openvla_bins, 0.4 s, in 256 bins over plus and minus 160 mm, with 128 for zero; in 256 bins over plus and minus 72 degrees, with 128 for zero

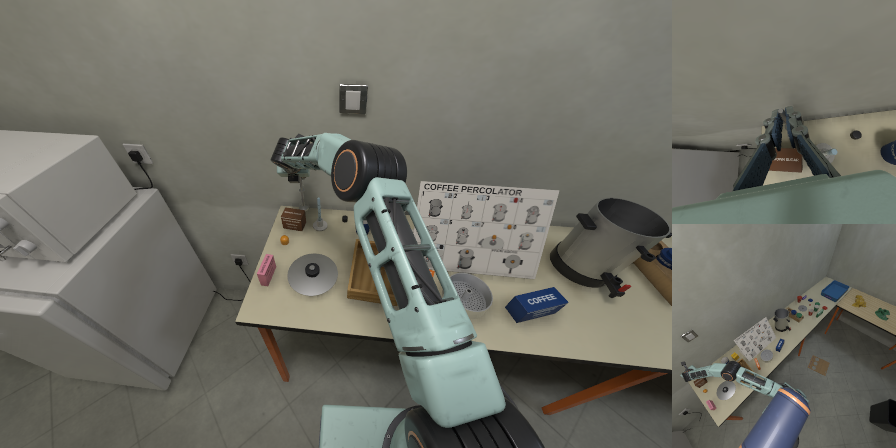R -133 -179 979, -1 1 100, 100 0 1, 9. Base. Camera 771, 0 -71 -71

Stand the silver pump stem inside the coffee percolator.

137 95 87 128 128 128 0 128 128 128
